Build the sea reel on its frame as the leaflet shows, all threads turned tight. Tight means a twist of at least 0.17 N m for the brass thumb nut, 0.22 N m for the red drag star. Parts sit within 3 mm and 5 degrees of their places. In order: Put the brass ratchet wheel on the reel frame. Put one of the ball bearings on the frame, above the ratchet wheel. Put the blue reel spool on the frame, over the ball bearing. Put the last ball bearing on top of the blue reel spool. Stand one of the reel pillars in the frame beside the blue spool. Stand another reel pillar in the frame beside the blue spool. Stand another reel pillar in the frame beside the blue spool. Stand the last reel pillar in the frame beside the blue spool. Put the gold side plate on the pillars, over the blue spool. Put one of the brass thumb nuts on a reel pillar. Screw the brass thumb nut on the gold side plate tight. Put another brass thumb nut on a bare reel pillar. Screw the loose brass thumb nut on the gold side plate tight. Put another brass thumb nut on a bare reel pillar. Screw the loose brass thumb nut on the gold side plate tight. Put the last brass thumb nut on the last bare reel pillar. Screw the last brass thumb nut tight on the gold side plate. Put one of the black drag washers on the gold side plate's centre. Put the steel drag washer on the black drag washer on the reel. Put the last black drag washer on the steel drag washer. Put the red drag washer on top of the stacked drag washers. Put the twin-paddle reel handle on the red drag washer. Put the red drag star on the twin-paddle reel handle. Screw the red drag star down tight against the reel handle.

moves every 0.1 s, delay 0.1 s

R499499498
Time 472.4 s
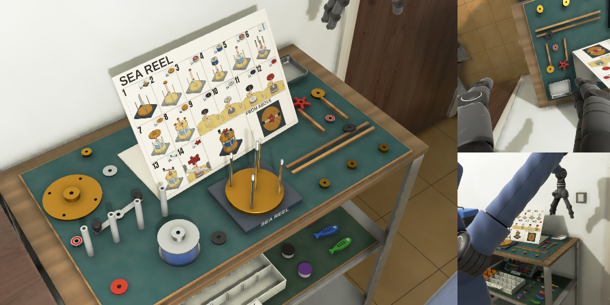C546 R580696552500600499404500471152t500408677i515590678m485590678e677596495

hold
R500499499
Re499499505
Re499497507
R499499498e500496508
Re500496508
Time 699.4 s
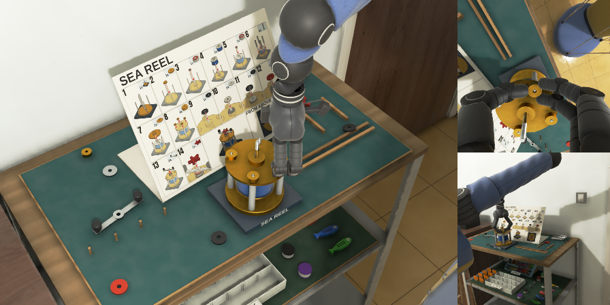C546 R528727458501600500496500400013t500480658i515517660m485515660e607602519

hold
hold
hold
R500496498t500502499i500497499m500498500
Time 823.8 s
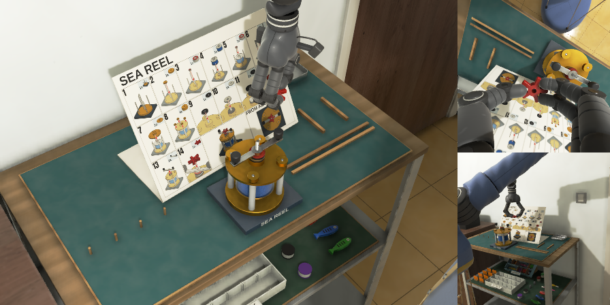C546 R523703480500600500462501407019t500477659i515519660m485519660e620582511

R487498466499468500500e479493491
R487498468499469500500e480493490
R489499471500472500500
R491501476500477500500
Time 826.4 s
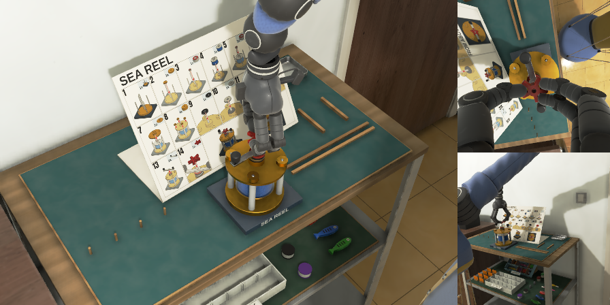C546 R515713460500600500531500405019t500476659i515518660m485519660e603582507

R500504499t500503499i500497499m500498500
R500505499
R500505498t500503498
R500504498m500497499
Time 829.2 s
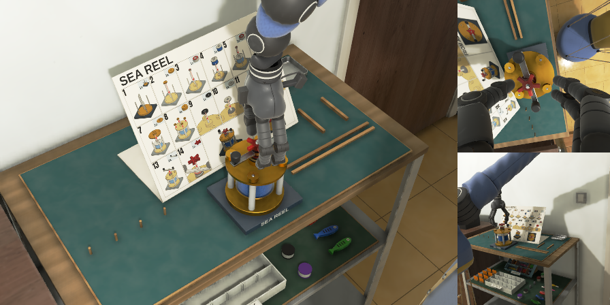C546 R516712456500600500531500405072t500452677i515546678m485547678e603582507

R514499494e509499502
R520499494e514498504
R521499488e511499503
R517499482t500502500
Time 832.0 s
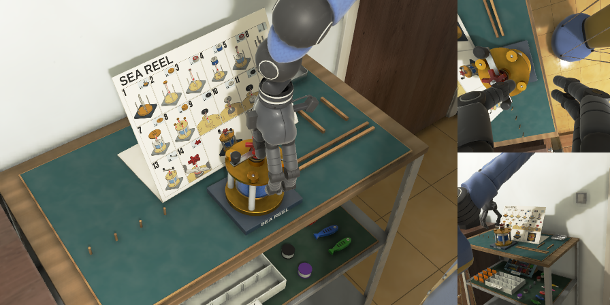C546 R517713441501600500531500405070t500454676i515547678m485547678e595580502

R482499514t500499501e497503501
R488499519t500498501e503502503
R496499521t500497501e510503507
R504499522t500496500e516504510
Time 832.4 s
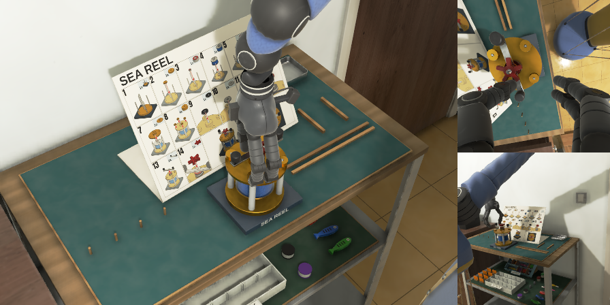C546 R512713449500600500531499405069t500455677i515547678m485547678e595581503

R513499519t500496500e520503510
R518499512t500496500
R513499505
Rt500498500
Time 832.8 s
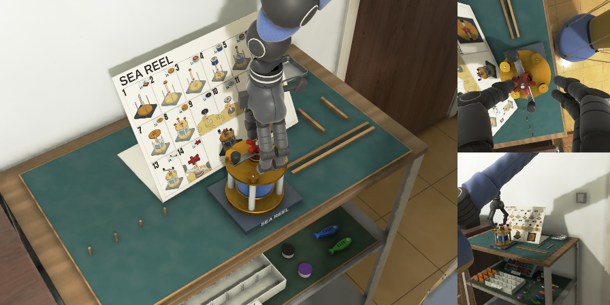C546 R517713455500600500532500405073t500451677i515547678m485547678e603581506

hold
hold
hold
Rt500501500
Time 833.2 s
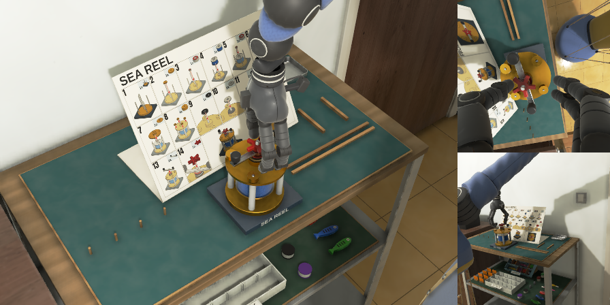C546 R517713455500600500531500405074t500450676i515547678m485547678e603581506

R506499499500498500500t500502500
R517499498500495500500
R524499493500493500500t500502500
R523499486500491500500t500502500
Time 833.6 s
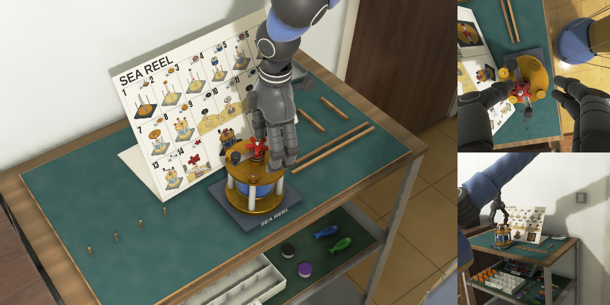C546 R523713454500600500537500407073t500451677i515547678m485547678e607581507

R516499480500491500500e502496498
R507499476500491500500t500503500
R498499476500491499500
R490499479500491499500
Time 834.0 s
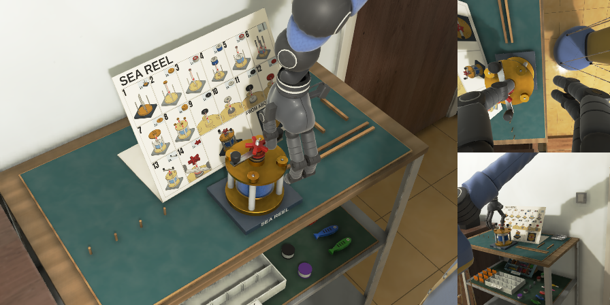C546 R527713445500600500550500413072t500452677i515547678m485547678e604579505

R484499486500492500500
R480499495500492500500
R480499504500491500500
R482499512500491500500e497502500
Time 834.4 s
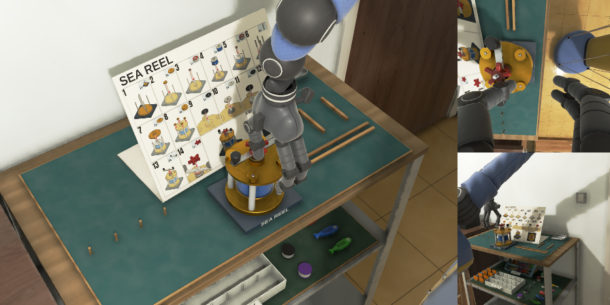C546 R520713443501600500560500420069t500455676i515547678m485547678e597579502

R487500519500491500500t500498500e504502503
R494499524500491501500t500497500e511502506
R503499525500491501500t500496500
R513499524501492500500
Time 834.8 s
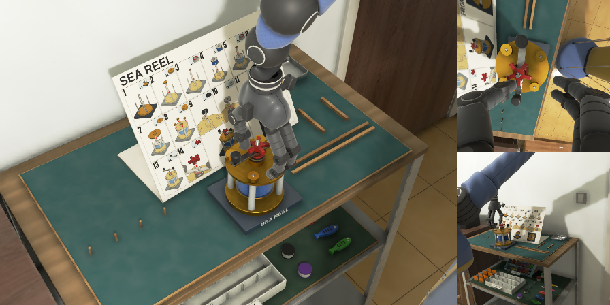C546 R517713453500600499571500429070t500454676i515547678m485547678e601579504

R520499519501492500500t500496501
R524499511501491500500
R526499502500491500500e523499506
R525499494500492500500t500501500
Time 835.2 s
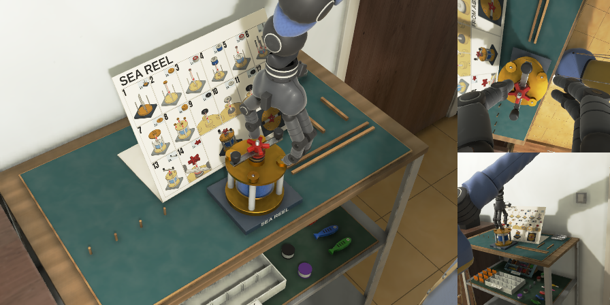C546 R526713459500600500579500439075t500449677i515547678m485547678e612579508

R520499486500492500500
R513499481500492499500t500503499
R505499478500491499500t500504499
R496499478500491499500t500504499
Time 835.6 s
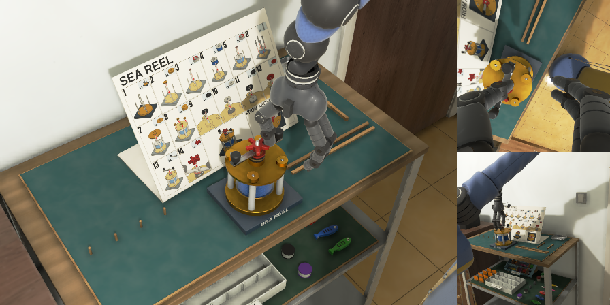C546 R532713452500600500586500449074t500450677i515547678m485547678e613578507

R489499481500491500500t500503500e482497492
R482499488500491500500
R479499496500491500500
R478499506500491500500
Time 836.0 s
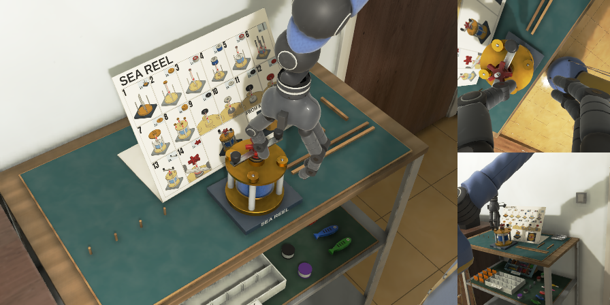C546 R526713448500600500592500461069t500455676i515547678m485547678e604576503

R482499509500493500500t500498500
R489499503t500497500
R495499495t500496500
R496499490
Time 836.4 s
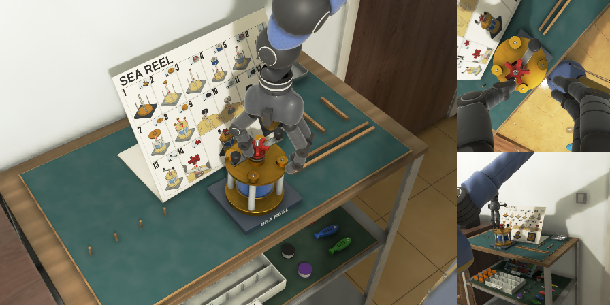C546 R521713450501600500595499467070t500454676i515547678m485547678e602577503

R493499494
R486499507t500499500e497502500
R484499520e501503502
R489499528e508504506
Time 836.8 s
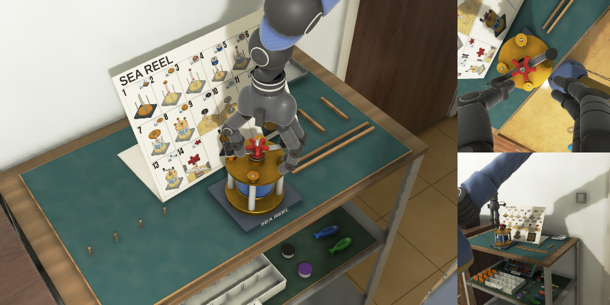C546 R515713453500600500594500467072t500452676i515547678m485547678e599577502

R496499525
R499499518t500494501
Rt500489502i500497500
R499500500t500497500
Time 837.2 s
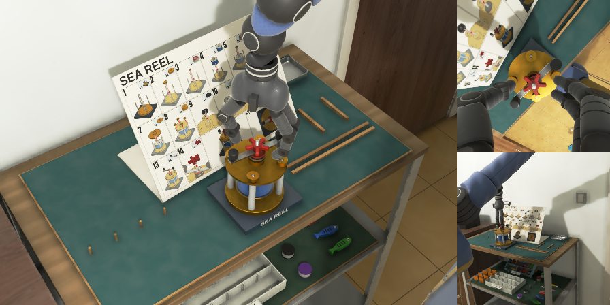C546 R514713460500600499594499467072t500452677i515547678m485547678e602578504

Rt500499500
Rt500501500
hold
hold
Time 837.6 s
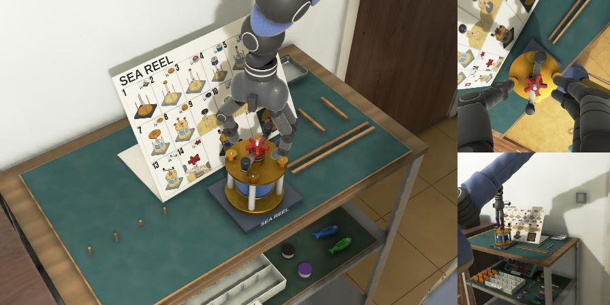C546 R514713460500600500594500467072t500452677i515547678m485547678e602578503

R500502499t500503496i500497495m500496495
R500504498t500505493i500495493m500495493
R500504497t500505493i500496493m500495493
R500502497t500505492i500496492m500496492
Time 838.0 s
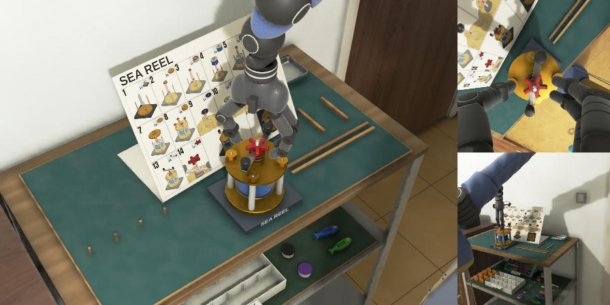C546 R514715460500600500594500467062t500457671i515541672m485541672e601579504

R500501497t500504493i500496493m500496493
R501502498i500496493m500496493
R500502498t500502496i500496493m500496493
R500502499t500501497i500496495m500496495
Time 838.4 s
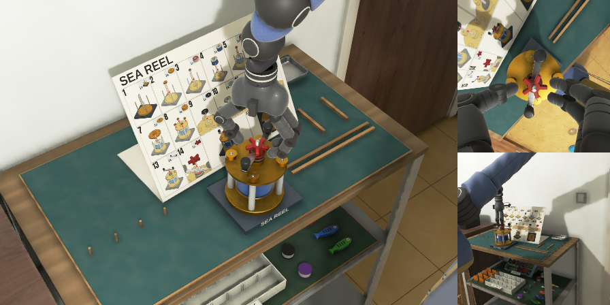C546 R515716459500600500594500467051t500461663i515536663m485535663e601580504

R500502499t500502497i500496498m500496498
R500502498t500502496i500496499m500496499
R500501498t500503498i500495500m500495500
R500501498t500504499i500495500m500495500
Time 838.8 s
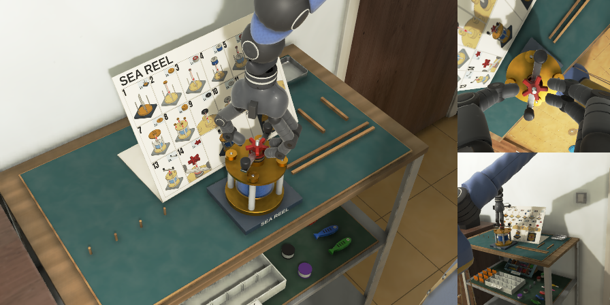C546 R514717459500600500594500467044t500464659i515531660m485531660e600581504

Rt500504500i500495500m500495500
R500500499500501500500i500495500m500495500
Rt500506500i500495500m500495500
Ri500495500m500495500
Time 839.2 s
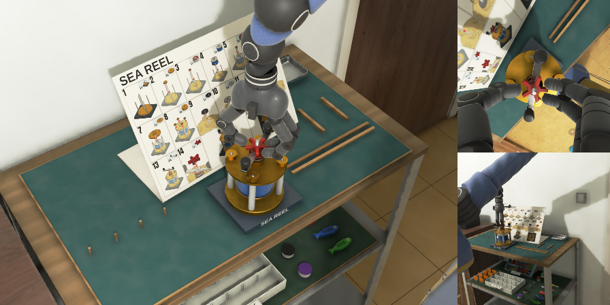C546 R515718459500600500594500466034t500469659i515525660m485525660e600581505

Rt500505500i500495500m500495500
Rt500504500i500495500m500495500
Rt500504500i500495500m500495500
R500499498500502500500t500504500i500495500m500501500
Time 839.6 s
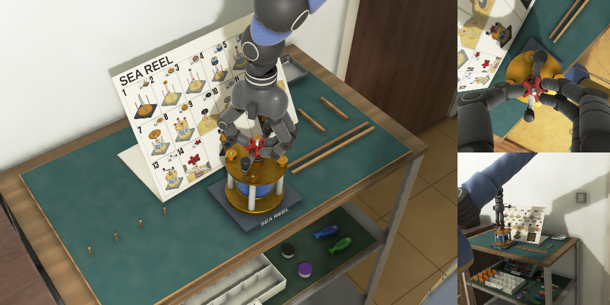C546 R515718459500600500594500466023t500474659i515520660m485520660e600581505

R500499498500511500500t500499500i500494500m500501500
R500499498500521500500t500502498i500498498m500497498e501505504
R500499499500527500500t500507496i500495497m500492497
R500499499501528500500t500512494i500493495m500489495
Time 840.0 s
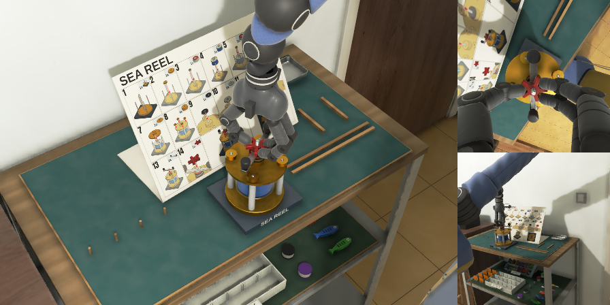C546 R515718459500600500582500443020t500475658i515518660m485519660e601583506

R500499499501528500500i500492496m500489496e500506504
R500498498500527500500t500511495i500490495m500489495
R500498498500527500500
R500498499500525500500i500491496e501506504
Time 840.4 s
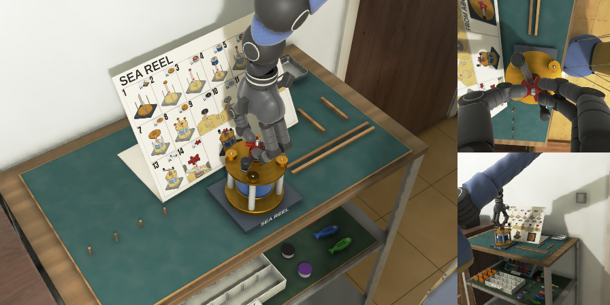C546 R515718459500600500553500415017t500477658i515517659m485518660e601585508

R500498499500516500500t500511495
R500498499500506500500
Rt500509496i500492496m500490496
Rt500507497i500494497m500492497
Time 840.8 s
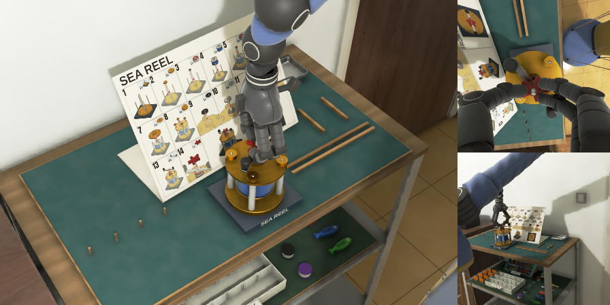C546 R515718459500600500540500408018t500477658i515517660m485518660e601586508

Rt500505498i500495498m500494498
Rt500502499i500498499m500498499
Rt500499500i500501500m500500499
Rt500498500i500502500m500502500
Rt500497499i500503499m500503499
Rt500496500i500504500m500504500
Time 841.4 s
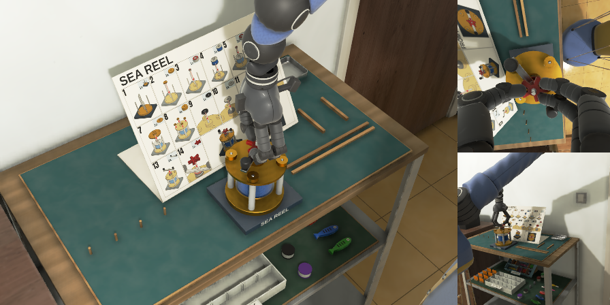C546 R515718460500600500540500408023t500475658i515519660m485521660e601585508

Rt500488501i500515500m500513500
Rt500488502i500515500
Rt500493501i500511500
R500499498i500504500
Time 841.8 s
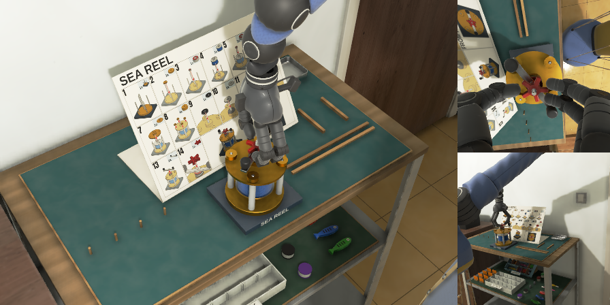C546 R515718460500600500540500408047t500463659i515533660m485533660e601585508

R500499498500497500500t500501499
R500499498500483500500
R500499498500467500500e499494496
R500499498501459500500
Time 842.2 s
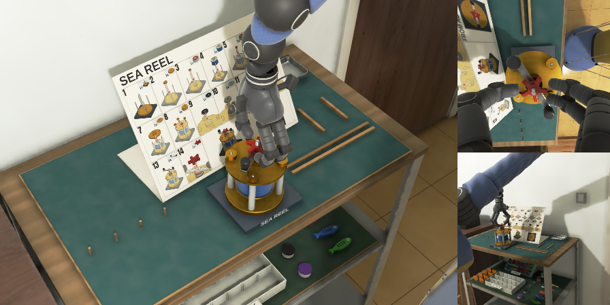C546 R515718459500600500561500421047t500464658i515534660m485534660e601584507

R499498497501458500500
R499498497500458500500e499494495
R500499498500458500500
R500499498500458500500
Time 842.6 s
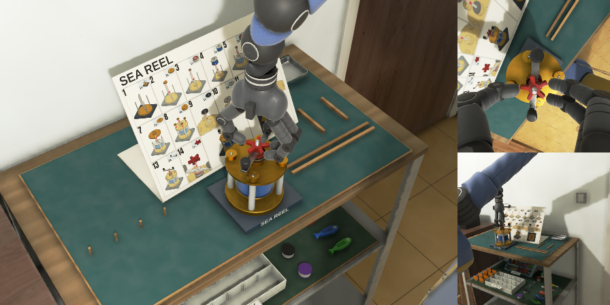C546 R514718459500600500596500472047t500464658i515534660m485534660e600580504

R500499498500461500500e499494495
R500499499500476500500
R500498498501491500500
hold
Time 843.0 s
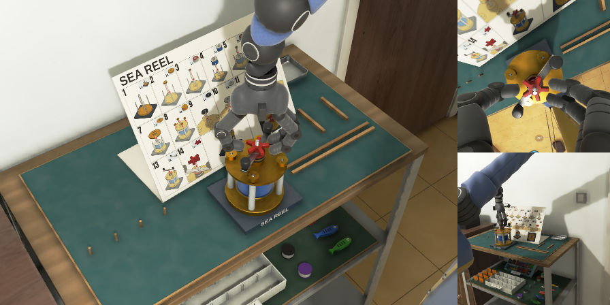C546 R514718459500600500600500510047t500464658i515534660m485534660e599578502

R500499498500500500500
hold
R500499499t500504500i500496500m500495500
R500498499
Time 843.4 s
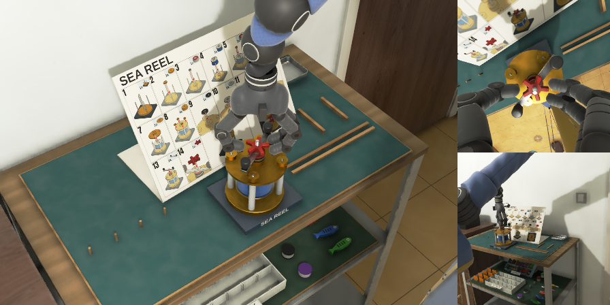C546 R514718459500600500600500510046t500465658i515534660m485533660e599578503

Ri500495500m500495500
Rt500506500i500495500m500495500
Ri500495500m500495500
Ri500494500m500495500
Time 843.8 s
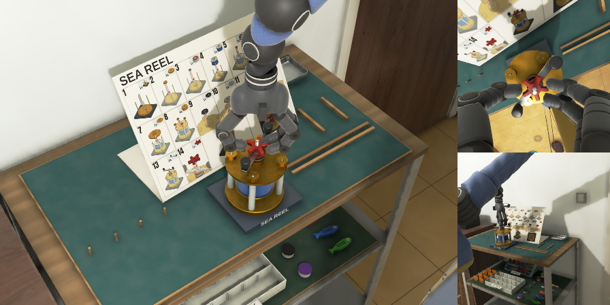C546 R515718459500600500600500510034t500471659i515529661m485526660e600578503

Rt500503500i500494499m500495500
Ri500494499m500495500
Rt500503500i500494499m500495500
Rt500503500i500495500m500495500
